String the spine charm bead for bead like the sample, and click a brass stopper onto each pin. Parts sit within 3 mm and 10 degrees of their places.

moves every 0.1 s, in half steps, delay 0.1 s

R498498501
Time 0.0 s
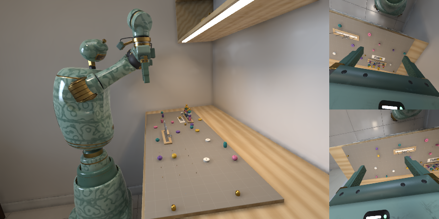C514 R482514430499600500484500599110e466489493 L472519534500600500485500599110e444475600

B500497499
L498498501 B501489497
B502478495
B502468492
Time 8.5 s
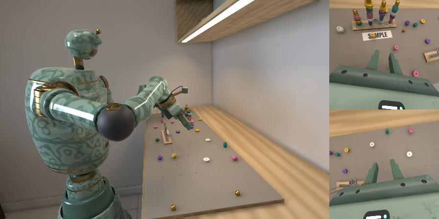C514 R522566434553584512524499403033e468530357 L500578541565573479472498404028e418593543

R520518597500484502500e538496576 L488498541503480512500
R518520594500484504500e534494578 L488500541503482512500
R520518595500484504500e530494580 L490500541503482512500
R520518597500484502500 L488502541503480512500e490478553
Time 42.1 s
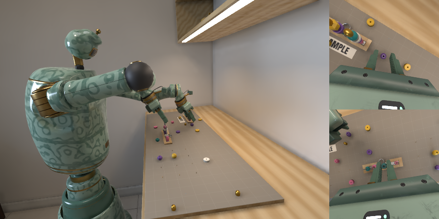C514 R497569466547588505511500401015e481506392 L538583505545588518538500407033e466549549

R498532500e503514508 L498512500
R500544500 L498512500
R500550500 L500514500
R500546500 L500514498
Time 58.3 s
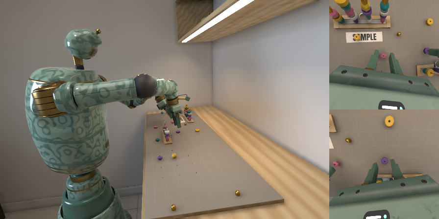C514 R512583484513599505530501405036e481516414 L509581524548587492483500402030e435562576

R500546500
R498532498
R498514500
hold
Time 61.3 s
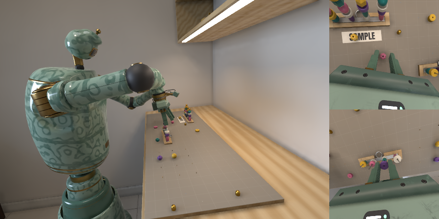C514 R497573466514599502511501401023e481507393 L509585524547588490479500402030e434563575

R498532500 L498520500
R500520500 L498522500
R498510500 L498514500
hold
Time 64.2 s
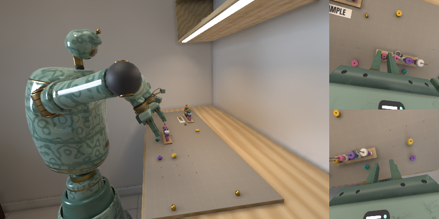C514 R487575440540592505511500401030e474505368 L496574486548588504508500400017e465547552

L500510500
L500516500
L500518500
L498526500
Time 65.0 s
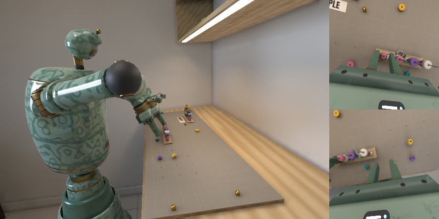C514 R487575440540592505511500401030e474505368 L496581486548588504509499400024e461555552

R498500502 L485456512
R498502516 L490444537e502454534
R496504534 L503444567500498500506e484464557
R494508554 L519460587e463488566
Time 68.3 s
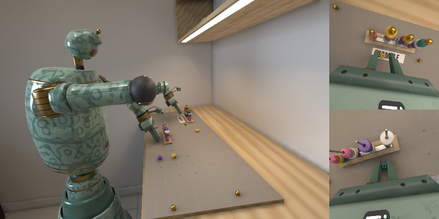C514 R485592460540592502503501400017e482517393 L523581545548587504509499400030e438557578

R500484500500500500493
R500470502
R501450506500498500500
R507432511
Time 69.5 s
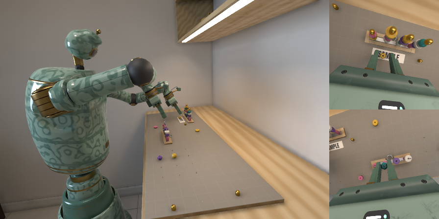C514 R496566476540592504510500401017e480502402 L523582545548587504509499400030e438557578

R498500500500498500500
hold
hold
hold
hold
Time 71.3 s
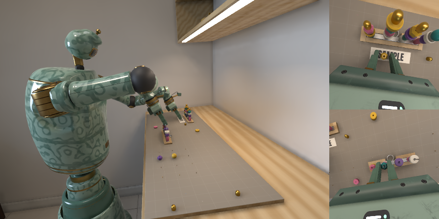C514 R496576477540591505511501401017e482509403 L523590545548587501502500400030e434561577

hold
hold
R498496498 L498496498500500500493
R500482498 L498486498
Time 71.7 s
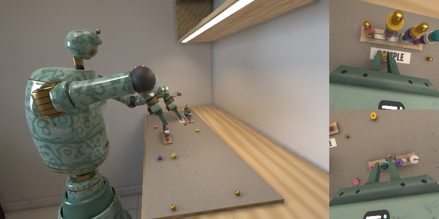C514 R496576477540591505511501401024e481509403 L523590545548588501502500400017e435561577

R504466496 L498472496
R513450489 L492458479
R526442483 L487450456500498500500
R539450472500500498500 L479452429
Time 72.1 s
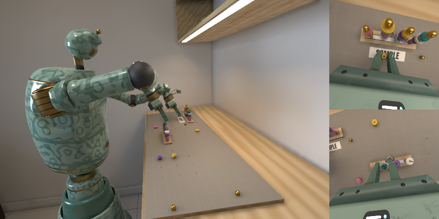C514 R498568475540591505511501401024e481505401 L522584542548587501502500400017e436559578

R550462465500502496512 L473456413500498500500
R557478460 L470460404
R561488458500500498500 L470464402500498500500
R561500456500500498500 L470468402e553490455
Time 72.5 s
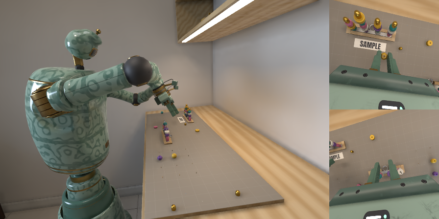C514 R509562468542591505510501401024e480501394 L517575524549587502504500400017e444557573

R561504456500500496500 L470470402500498502500
R559510458 L470472402
R559512458500500496500 L470474400500498500500
R559518458500500496500 L470478400498496500500
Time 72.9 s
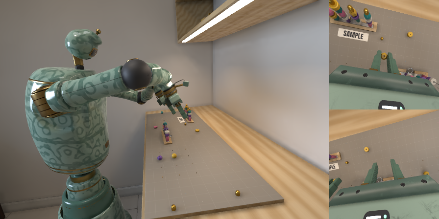C514 R522563459543590505510501401036e479504387 L510569504548587503505500400017e456553564

R557520460498500496500 L468480400
R557524460498500496500 L467482398
R556526462500500496500 L469486398500498500500e550440427
R554528462 L468494400
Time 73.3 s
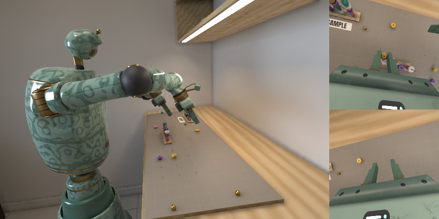C514 R535568451545589505511500401036e479508383 L504565483548587503507500400017e467543550

R550532463500500496500 L470500404498498500500
R535528476 L477510431
R520520486 L486516462
R506510497 L493512487
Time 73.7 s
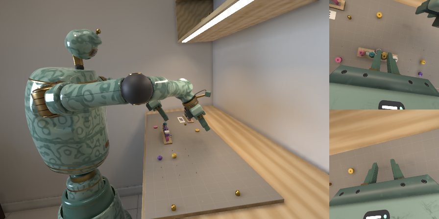C514 R544574444547588505511500401036e480513381 L499566466549587504508500400017e474535535

L496506498500500500500
L498500500
hold
R500498500 L500500500
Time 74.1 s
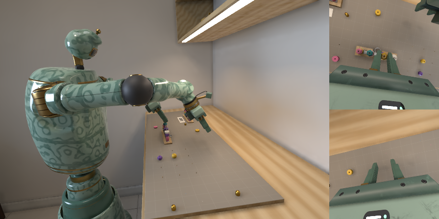C514 R545575444547588505511500401036e480515381 L498568465548587504508500400017e474536533

L500504500
L498510500500498502500
R498498500 L498516502
L498520502
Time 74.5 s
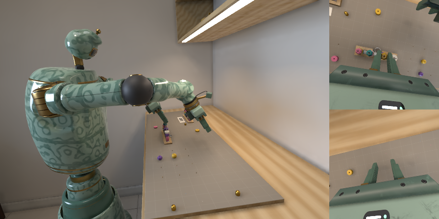C514 R545575444547588505511500401036e480515381 L498569465548588504509500400017e474537533

L498526500e492534499
L498528500500500498510
L500520500500500498507
hold
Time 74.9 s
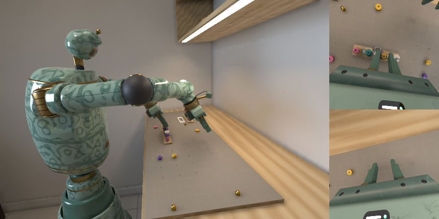C514 R545575444547588505511500401036e480515381 L498575465548588504509500400026e473543533

L498500500
R498500504 L498496500
R498500518 L500476504
R496500536 L503454512
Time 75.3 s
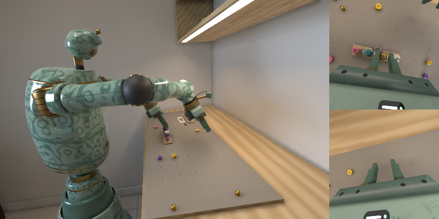C514 R545575444547588505510500401036e480515381 L498575465548588504509500400024e473543533

R494502558 L506446541
R492504574 L504450573
R491506582 L504466597e476490588
R491508582 L503484605e464512595
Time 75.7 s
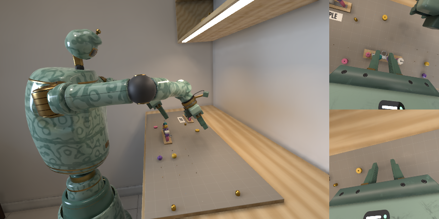C514 R544576457547588505510500401036e482515390 L499564475548587504509500400024e473535541

R492510578 L501498607e452524595
R492510578 L499504606500500500509
R492512578 L497510606
R490516573 L497512606
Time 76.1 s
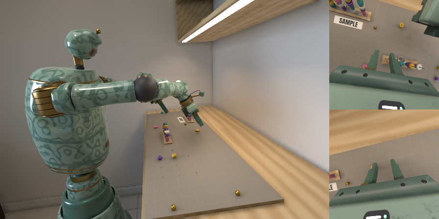C514 R542578474547588505510500401036e482517406 L500564498548587503509499400033e463539561

R492518553 L497514604e421528576
R497514530 L495514604e416526569
R499508512502500498500 L491516604
L491516604
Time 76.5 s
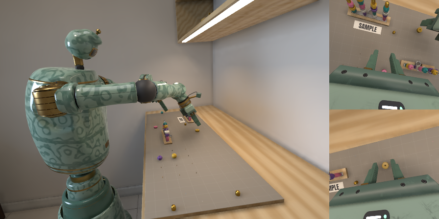C514 R541582483547588505510500401036e480521418 L499567520548587503509499400033e447545577

L491518604
R498500498 L491518606
L489518603
L487518603
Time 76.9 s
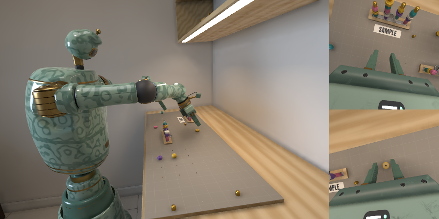C514 R541582484547588506510501401036e480521417 L497571542548587504509499400033e426543590

L487520603
L487520603
L485518601500500500500
L483518601
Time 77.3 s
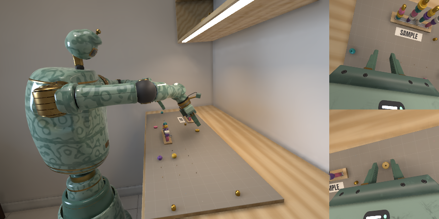C514 R541582484547588506510501401036e480521417 L495576564548587504509500400033e408529598

L483520601
L484520597
L488518573
L491514545
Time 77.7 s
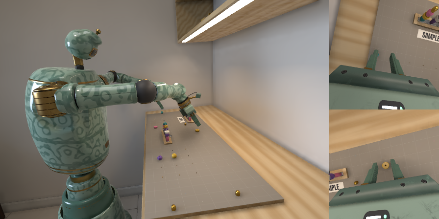C514 R541582483547588506510501401036e480521417 L492580584548588504509499400033e398512599

L496508520
hold
hold
hold
L498498500
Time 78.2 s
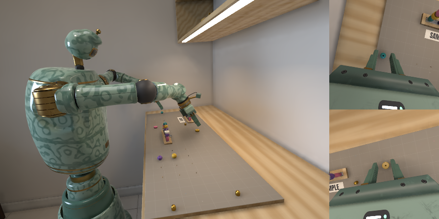C514 R541582483547588506510501401036e480521417 L491582588548587504509499400033e397510599

R500502500
R500524500
R500546500498500500500
R500546500
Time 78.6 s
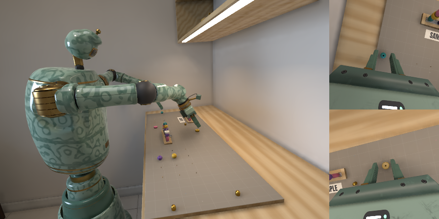C514 R541586484547588506510501401036e480522418 L491581589548587504509499400033e397509598

R500532500
R500516498
hold
hold
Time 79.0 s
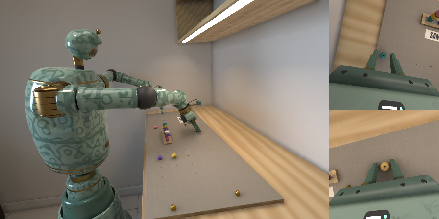C514 R541592484547588505510500401036e480527419 L491581588548587504509499400033e397509598

R498498500500498500482
hold
R498498500500500500500
hold
R500496500500500500495
R500486500
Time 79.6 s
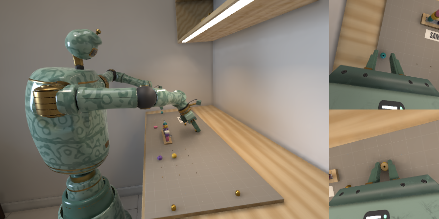C514 R541592484547588505511500401022e480527419 L491582588548587504509499400033e397509598

R496472500
R474464495
R451462491
R431460489
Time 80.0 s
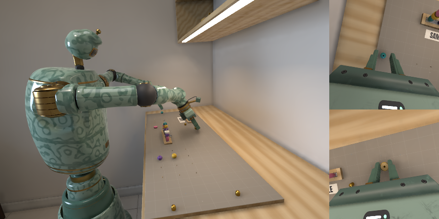C514 R539587483547588505511500401022e480523417 L491582589548587504509499400033e397509598

R421456487
R417454487
R415454487500502502500
R415454487
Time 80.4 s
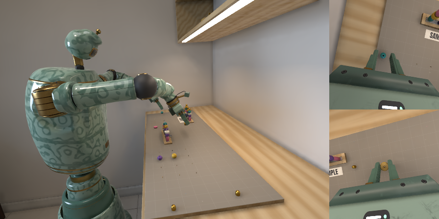C514 R524578481548588506511500401022e482514408 L491582588548587504509499400033e397510598

R415456487
R413460487500500502500
R417464487
R435478491
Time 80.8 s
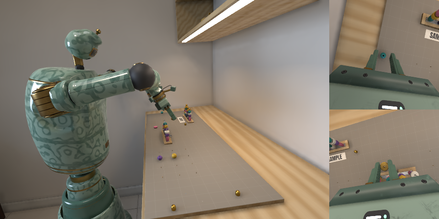C514 R506569478548588506511501401022e481506403 L491582589548587504509499400033e397510598

R458492494
R480500498
R494500499
R498500500
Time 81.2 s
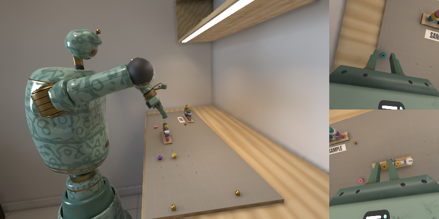C514 R497566477547588506511501401022e480502403 L491582588548587504509499400033e397510598

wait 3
R500506500 L500512498
R500512500 L500524498
R500516500 L502532498
R498518500 L502530498
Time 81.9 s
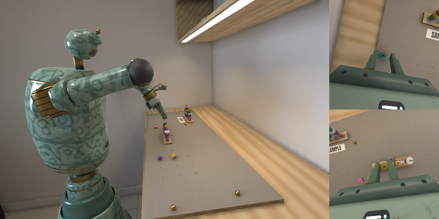C514 R497567477547588505511500401022e480503403 L491584588548587504509499400033e398511599

R498520500 L500528498
R500520500 L498524498
R500514498 L498514500
hold
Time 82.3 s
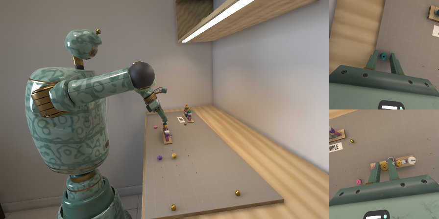C514 R497572477547588505511501401022e481506404 L492590588548587504509499400033e399515599

hold
R498498500500500498510 L498498500502500500482
R498498500500500498508
hold
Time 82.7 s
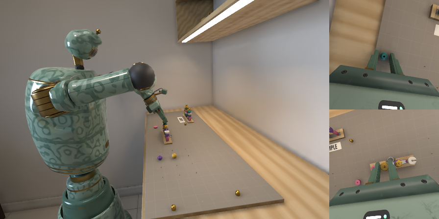C514 R497572477547588506511501401031e481506403 L492591588548587504509500400020e399515599

hold
R500496500 L500498498500500500494
R500478496 L500486500
R500462486 L500472496
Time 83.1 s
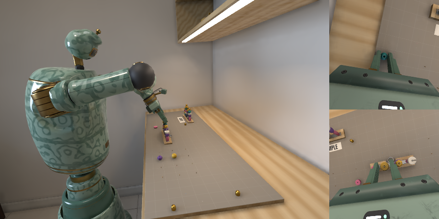C514 R497572477548588506511500401030e481506404 L492591588548588504509500400019e399515599

R499466454500500502500 L503460472
R500480424500500504500 L508458445
R502496406499500506500 L511460417
R503506402499500506500 L512464403
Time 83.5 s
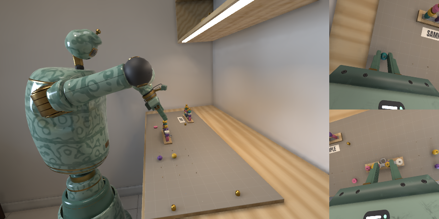C514 R497566465546589506511501401030e480502394 L493583581548587505509500400019e399514599

R500510401500500504500e478502405 L513468397
R500510403500500504495e470500402 L513472395498500500500
R500512403499500506500 L511474395
R502512404499500506500 L511472395
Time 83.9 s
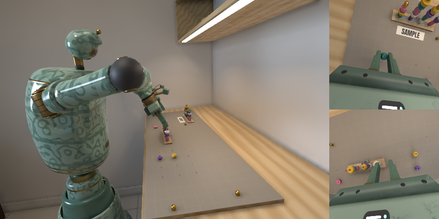C514 R497568445543590506511501401025e475502373 L495576559548587504509499400019e407530598

R500516403497502506500 L510476392
R502514404497502506500 L510478392
R502512404 L507480394
R500512403500500504500 L507480394
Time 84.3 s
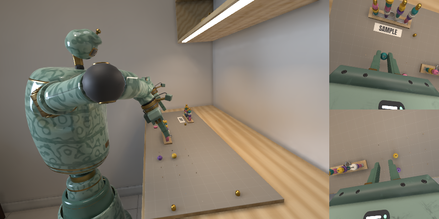C514 R498571425540592505511501401025e466505354 L497571536548587504509499400019e426545590

R500512403499500506500 L508480392
R500514403499500506500 L507482394
R502512404500500504500 L505484394
R500512403500500504500 L504484392
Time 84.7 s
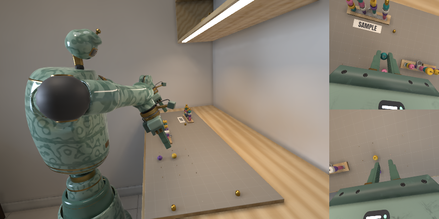C514 R498574404536593505511501401025e451510338 L499568514548588504509500400019e447546577

R502512406500500504500 L504484392
R502514404498500504500 L504486392
R502514406497500506500 L503488394e562476408
R500512405 L501490394e553480403
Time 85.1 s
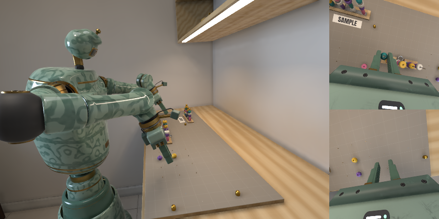C514 R499577384534594504511501401025e435515328 L500565491548588505509500400019e464539559

R500512403500502504500 L500494391e545480400
R502514404500502504500 L498496391e537470403
R502516406499500506500 L497502393e526470404
R501516412 L499508399
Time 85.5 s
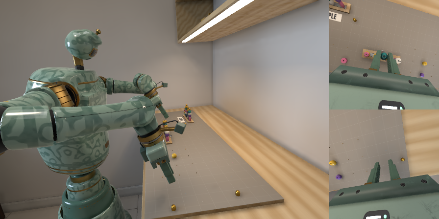C514 R500580364531595504510501401025e422519324 L500564468548588505509501400019e474534538

R501516434498500504500 L498514425
R500514460 L497518457
R500506482 L498514484498502500500
hold
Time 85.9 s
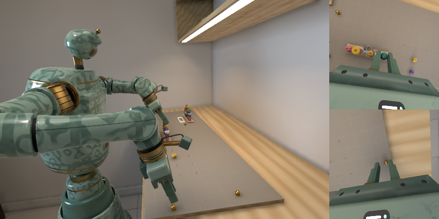C514 R500583351528596504511501401025e418520323 L499567454548588505509500400019e476532523

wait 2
R500500502
hold
L500500502
hold
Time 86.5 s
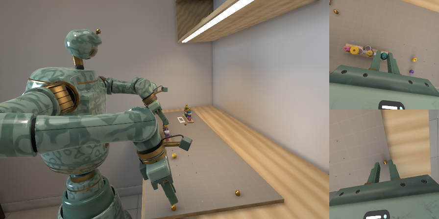C514 R500583351528596503511500401025e417520323 L499567454548588504508500400019e476533523

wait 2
R500506500 L498504502
R502514500 L498510502
R502518500 L500516502
R502516500 L500518500
